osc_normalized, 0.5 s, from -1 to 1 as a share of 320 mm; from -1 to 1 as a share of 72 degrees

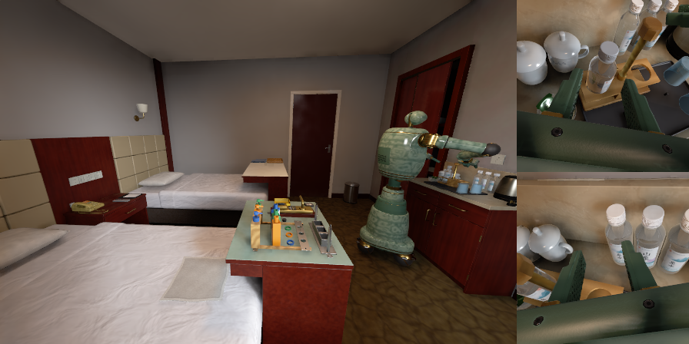R 573 -114 1016, 79 31 -53, 36 -93 -1, 43. L 467 98 1029, 75 -43 -51, -50 -87 0, 46. Base. Camera -1314 -1737 1342, -4 97 -23, 100 4 -1

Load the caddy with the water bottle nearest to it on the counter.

[0.248, 0.023, 0.003, -0.013, 0.035, -0.073, 0.22, -0.097, -0.011, -0.030, -0.017, -0.022, -0.029, 0.17, 0.000, 0.000, 0.000]
